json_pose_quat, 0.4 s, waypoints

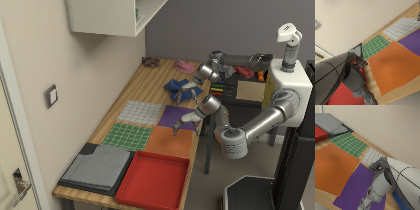R 565 -99 166, -11 9 -99, 99 -9 -12, 104, tips 9 -10 133, 25 112 135, 7 113 135, -11 113 131. L 546 187 153, 0 0 -100, -100 0 0, 104, tips 9 10 133, 25 -112 135, 6 -113 135, -11 -113 131. Base. Camera 493 1594 1195, 13 -84 -53, -99 -15 0
{"right": {"position": [0.565, -0.099, 0.166], "rotation": [0.072, -0.738, -0.671, 0.009], "gripper": 0.104, "thumb": [0.009, -0.010, 0.133], "index": [0.025, 0.112, 0.135], "middle": [0.007, 0.113, 0.135], "ring": [-0.011, 0.113, 0.131]}, "left": {"position": [0.546, 0.187, 0.153], "rotation": [0.002, -0.706, 0.708, 0.000], "gripper": 0.104, "thumb": [0.009, 0.010, 0.133], "index": [0.025, -0.112, 0.135], "middle": [0.006, -0.113, 0.135], "ring": [-0.011, -0.113, 0.131]}, "base": [0.000, 0.000, 0.000]}

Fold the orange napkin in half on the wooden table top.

{"right": {"position": [0.542, -0.033, 0.152], "rotation": [-0.001, -0.706, -0.708, 0.002]}}
